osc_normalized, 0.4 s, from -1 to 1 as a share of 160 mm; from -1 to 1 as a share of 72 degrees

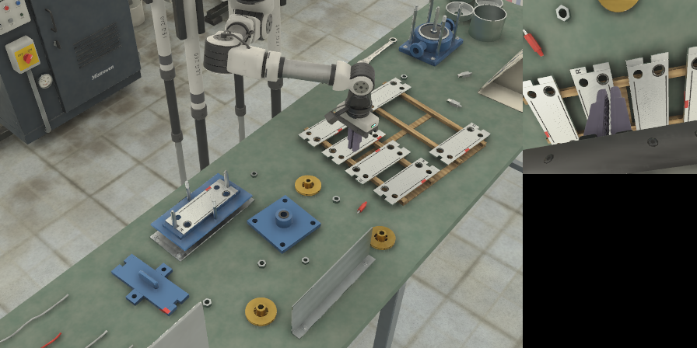R 746 16 105, 0 -1 -100, -99 -17 0, 5. Base. Camera 1719 -847 1280, -61 36 -71, 52 85 -2

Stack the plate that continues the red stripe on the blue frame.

[0.007, 0.048, -0.013, 0.000, 0.000, 0.000, 0.27, 0.000, 0.000, 0.000]
